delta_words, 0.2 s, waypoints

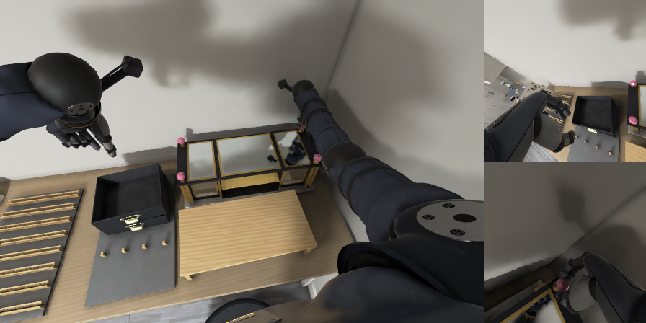R 251 622 681, -8 100 -6, 75 10 65, 24, tips 14 27 124, 24 66 125, 7 65 125, -10 41 58, -21 41 51. L -297 352 316, 0 100 -1, 82 0 -57, 29, tips 15 -25 124, 24 -68 125, 7 -69 125, -10 -40 66, -21 -39 60. Base. Head -25 52. Camera 827, 0 79 62, 100 0 0

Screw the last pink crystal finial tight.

R right 0 ccw 34 open 12t501494500i500506500m500507500r500500504l500499505 L down 1 tipaway 0 open 1t500500500i500500500m500500500r500501499l500500500 B500500500
